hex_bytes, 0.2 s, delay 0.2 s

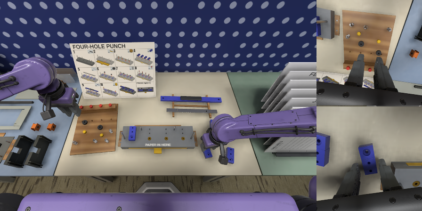R 225 667 207, 0 100 0, -98 0 -19, 40. L -327 498 290, 0 100 0, -100 0 0, 23. Base. Head 0 57. Camera 717, 0 84 54, 100 0 0

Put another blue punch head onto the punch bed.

7F980082E800800800940800800800800800800C0B800800800800800
